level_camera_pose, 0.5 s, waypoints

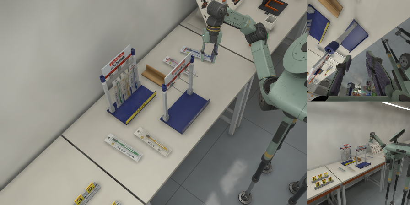R 190 1282 1124, -14 92 -36, 99 16 4, 40. Base. Camera 1611, -5 83 56, 100 6 0
R547821531486592464599516504040 B500500500

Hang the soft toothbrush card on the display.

R550848571509597478585504553040
